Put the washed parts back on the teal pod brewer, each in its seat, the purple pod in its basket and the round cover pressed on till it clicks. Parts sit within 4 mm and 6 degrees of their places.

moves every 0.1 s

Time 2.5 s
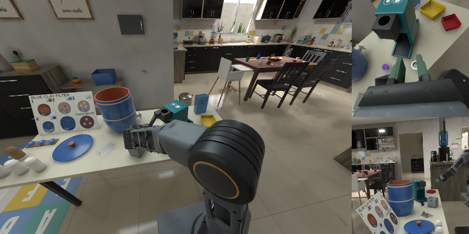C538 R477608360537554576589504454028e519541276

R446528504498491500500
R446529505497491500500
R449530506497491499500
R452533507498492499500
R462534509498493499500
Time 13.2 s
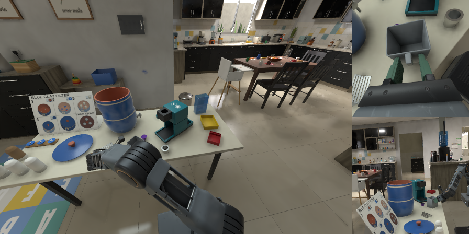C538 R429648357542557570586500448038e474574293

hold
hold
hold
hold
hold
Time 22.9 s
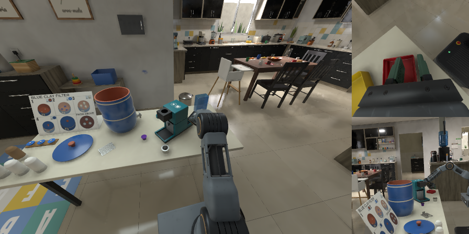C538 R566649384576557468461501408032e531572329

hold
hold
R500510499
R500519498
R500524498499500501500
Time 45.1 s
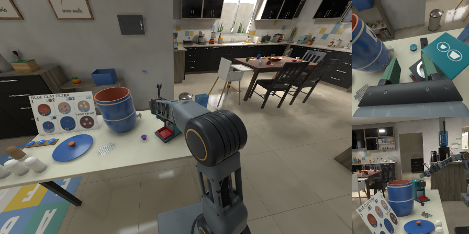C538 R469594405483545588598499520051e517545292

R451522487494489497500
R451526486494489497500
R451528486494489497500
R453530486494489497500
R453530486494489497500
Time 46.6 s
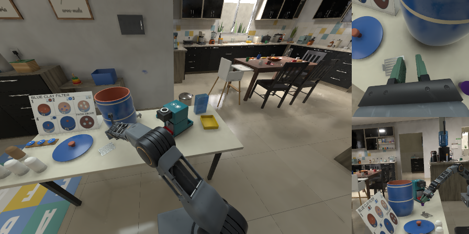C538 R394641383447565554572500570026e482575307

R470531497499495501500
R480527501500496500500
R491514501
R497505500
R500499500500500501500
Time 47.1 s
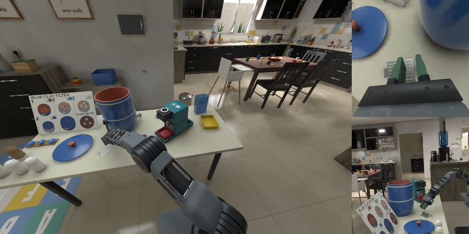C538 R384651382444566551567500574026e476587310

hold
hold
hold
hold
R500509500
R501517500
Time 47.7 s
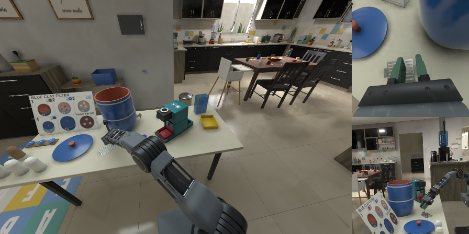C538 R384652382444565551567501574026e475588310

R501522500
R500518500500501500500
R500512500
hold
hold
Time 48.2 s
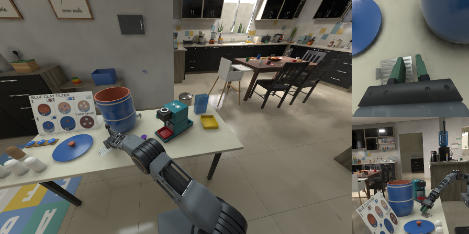C538 R384660382444565551568501573026e474592310

R500500500499500500474
hold
hold
hold
hold
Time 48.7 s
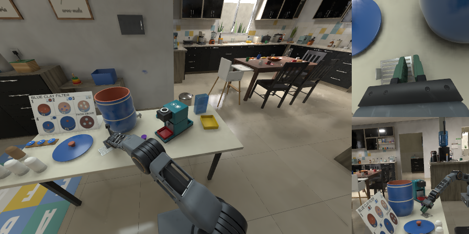C538 R384660382444566551568501573013e474592311

hold
hold
hold
hold
hold
R504487501500502500500
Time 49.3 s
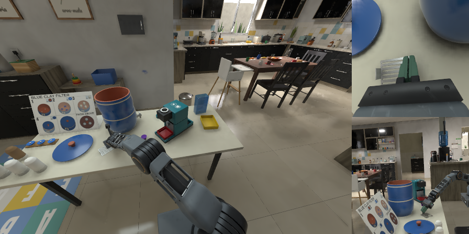C538 R385660382444566551568501573001e474592311

R510474502500504500500
R518467504501508500500
R524473505500512500500
R529478506500515500500
R533481507500517500500
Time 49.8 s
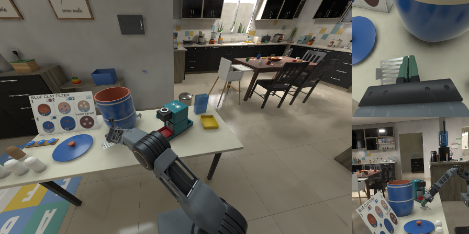C538 R396646385455566561581500559001e479579308

R537485508500518500500
R539487508500519500500
R541489507500520500500
R542490506500520500500
R543492504499520500500
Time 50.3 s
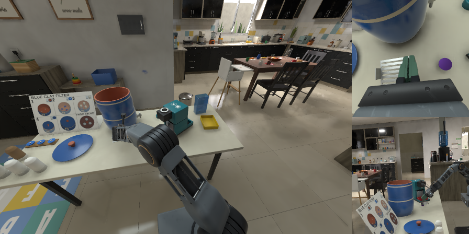C538 R414640388475565572595501532001e486569305

R544493502499520500500
R545495500500520500500
R547496499500520499500
R549497497500520499500
R550498495500520500500
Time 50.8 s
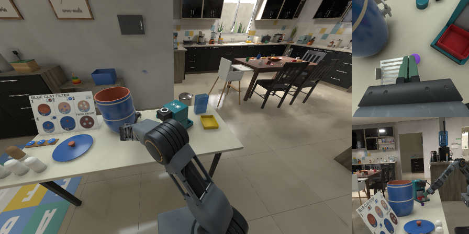C538 R440637388504565576600501494001e492562302

R552501492499520500500
R553503490499520500500
R555504488499520500500
R556505486500520500500
R557507484500520499500
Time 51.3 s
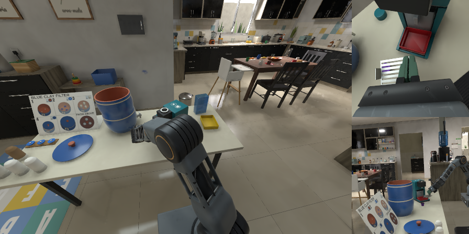C538 R468639383529565570592501461001e500555299

R556508483499520499500
R556508484499520500500
R554508487499520500500
R545509495499518500500
R533509504499515499500
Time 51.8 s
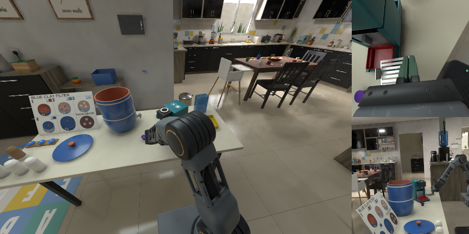C538 R494643378550566556574501433001e507552299

R514508517499511499500
R497507527500507500500
R486506532
R483504532
R483502529
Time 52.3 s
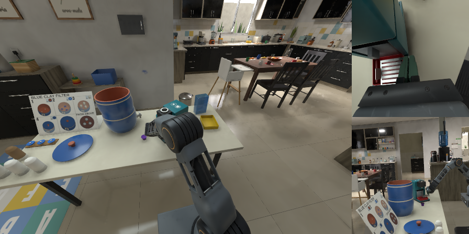C538 R491646392555566552568500427001e503560309

R485501524
R491501514
hold
hold
hold
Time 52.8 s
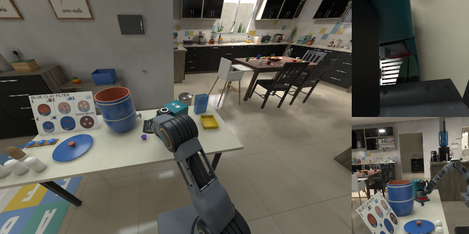C538 R488646397555566552568500427001e500565313

R500500502
R500502503
R500503502
R500503501
R500506500
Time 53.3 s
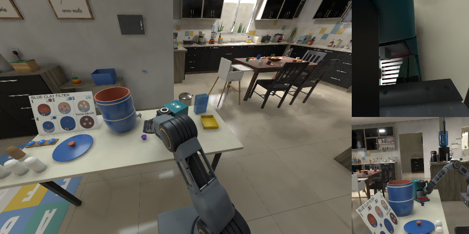C538 R488647398555565552568501427001e500566314

R500509500
R500507500
hold
hold
R500502500
R499505500500500500515
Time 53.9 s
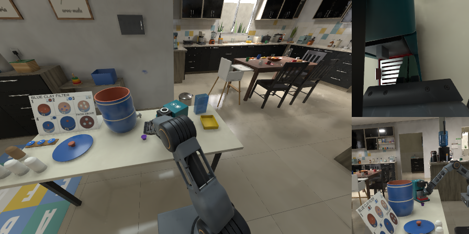C538 R488650398555566552568501427001e499567315

hold
hold
hold
hold
hold
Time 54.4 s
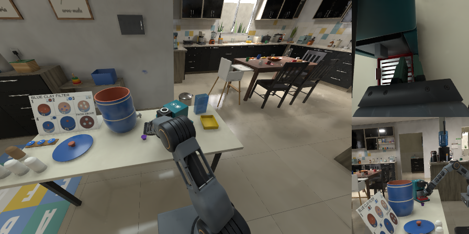C538 R487651398555565552568500427016e499568315

hold
hold
R500490498
R501482494
R507481484
R515488475500501500512
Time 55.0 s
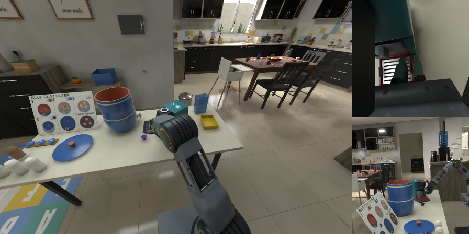C538 R488646395555565552568500427016e501563312

R522490470501502499500
R527489472501503498500
R531486484502505497500
R535483499503507496500
R541479510503507496500
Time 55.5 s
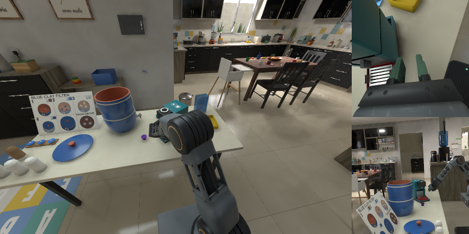C538 R503639385560562550564501423028e508554304

R546477513502506496500
R542478512502505497500
R532483510501503498500
R517490506
R506496502500501499500
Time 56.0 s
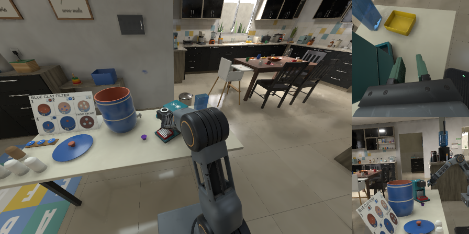C538 R521629390566558547558500419028e516551304

hold
hold
hold
R500496500e500496500
R500489500e500489500
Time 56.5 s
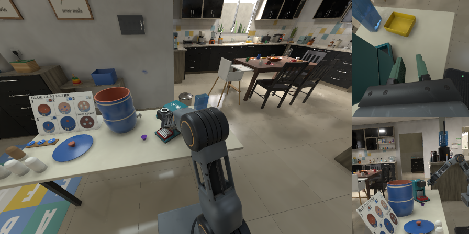C538 R521629390567557547557500418028e516552304

R500482500e500481500
R500476500e501477499
R500473500e501476497
R500475500e501477498
R500477500e501478499
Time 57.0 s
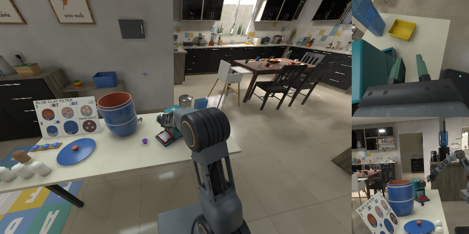C538 R521628390567557547557500418028e516552303

R500478500e500478500
R500478500e500478500
R500479500e500478500
R500480500e500479500
R501480500e500479500
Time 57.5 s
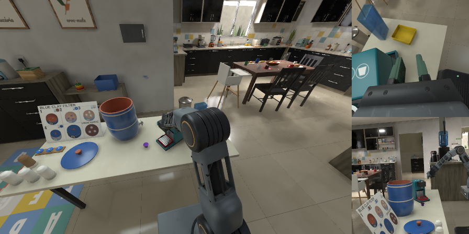C538 R521628390567557547557500418028e516552303

R501482500e500479501
R500489500e499484502
hold
hold
hold
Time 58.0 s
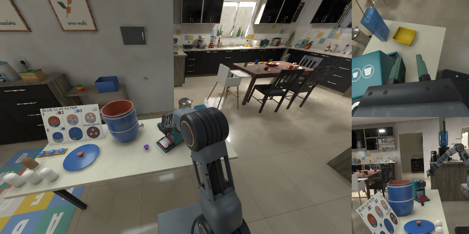C538 R521630390567557547557500418028e516551304

hold
hold
B502500499
B510500494
B523500486
B536499478
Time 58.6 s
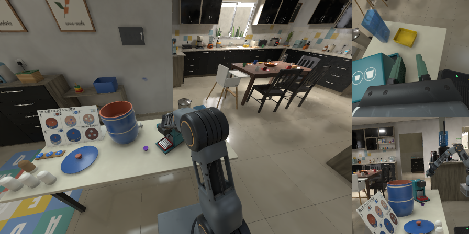C538 R521629391567557547557500418028e516551304

R501501502 B547499472
B556498467
B562498465
B566498462
B567498463
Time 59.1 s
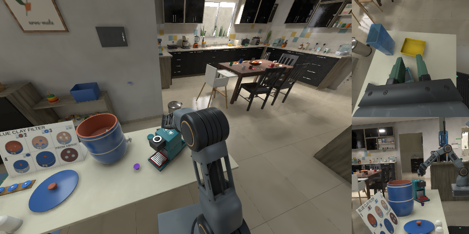C538 R521629390567557547557500418028e516551304

B564498462
B559498465
B551498471
B542499477
B530499485
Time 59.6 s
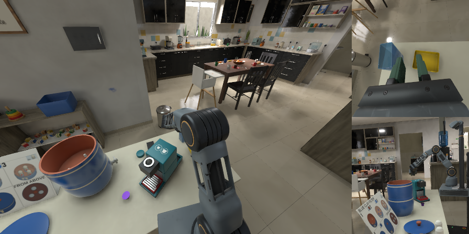C539 R521630390567557547557500418028e516551303

R499499499 B516500492
hold
hold
hold
hold
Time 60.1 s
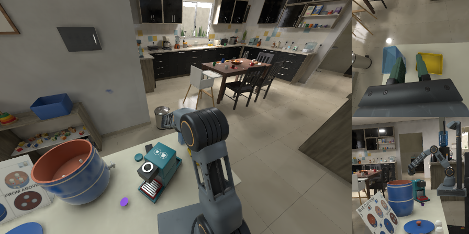C538 R521629390567557547557500418028e516551304

hold
hold
R501506513
R501513526
R502520537
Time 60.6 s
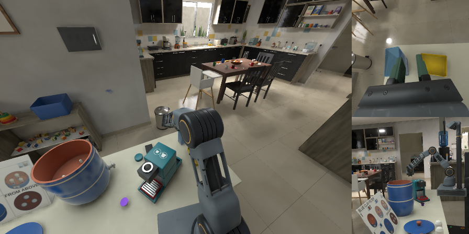C538 R521633397567557547557500418028e515554308

R502521541
R502519537501500500500
R501515529
R501507516
hold
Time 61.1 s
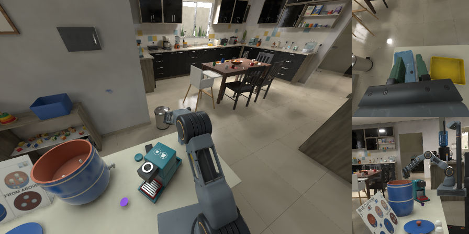C538 R522640412567557547557500418028e513566321

hold
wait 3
R499500500
R499500501
hold
hold
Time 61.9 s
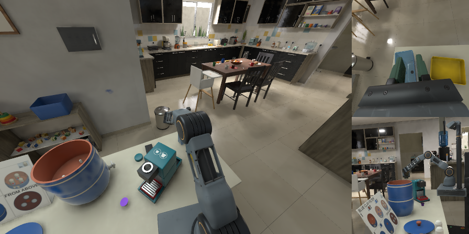C538 R521640412567557547557500418028e513566321

hold
R502511499500502501500
R503522498500504501500
R502528499
R501525500
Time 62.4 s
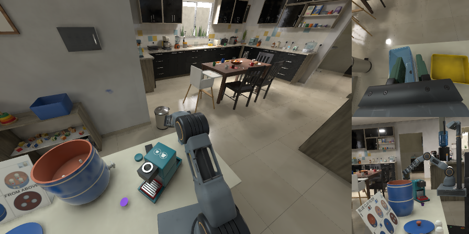C538 R522649411568558545554501416028e512570324

R500516500
hold
hold
R500500500500500500472
R500500500
hold
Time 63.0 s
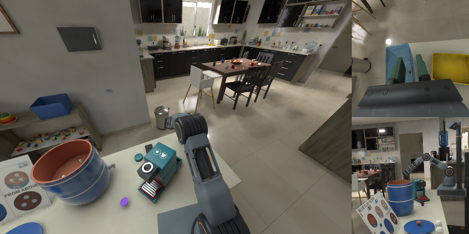C538 R522652412568558545554501416026e512572325

hold
hold
hold
hold
hold
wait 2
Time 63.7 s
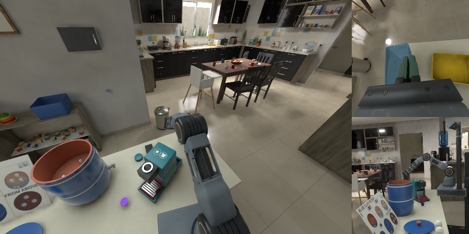C538 R522652412568558545554501416003e512572325

R499489498500497500500
R497479497501493500500
R495475494501488500500
R493479492500483500500
R491484491499481500500
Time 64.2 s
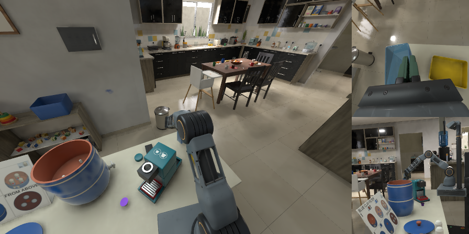C538 R521644410562557553565501424003e514563318

R491488491498482501500
R491492491496482502500
R492493490494482502500
R492494490493482502500
R492495490494482502500
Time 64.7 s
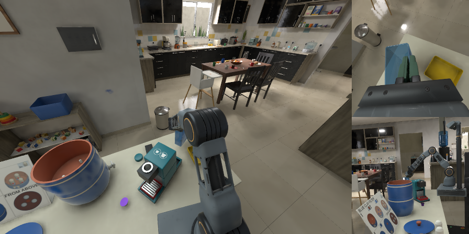C538 R516639404538564567588498452003e518554308

R492496491495482502500
R491496490495482502500
R491497490496482501500
R491497489497481501500
R491497489497481502500
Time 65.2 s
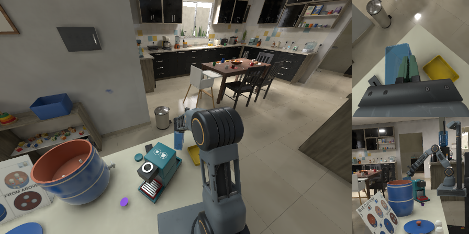C538 R511637399513570570599498484003e523548301

R491496489498481502500
R491496489499481502500
R491497489500481501500
R491497489500481501500
R491497489501481502500
